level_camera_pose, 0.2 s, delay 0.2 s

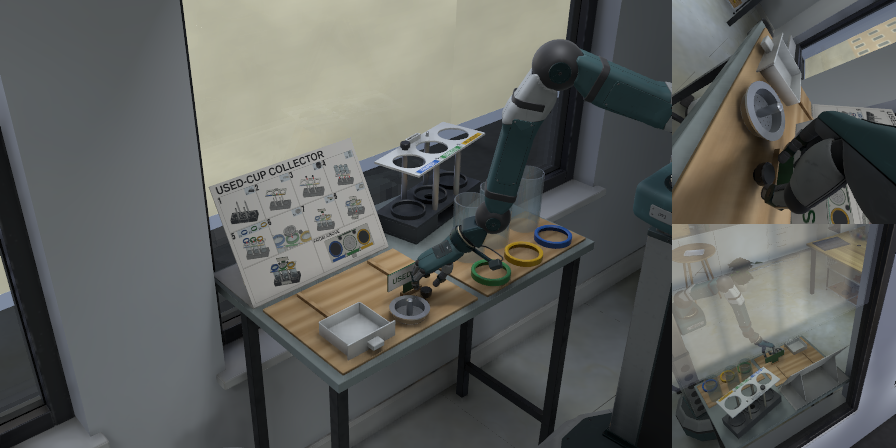R 184 1033 1509, -15 92 35, -96 -4 -28, 19, tips 15 23 124, 15 70 125, 6 43 75. Base. Camera 1077, -1 50 87, 100 3 0
R546758627485592535404496472019t500500500i500500500m500500500 B500500500

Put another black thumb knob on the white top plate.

R546762627485592535404496472019i500499500
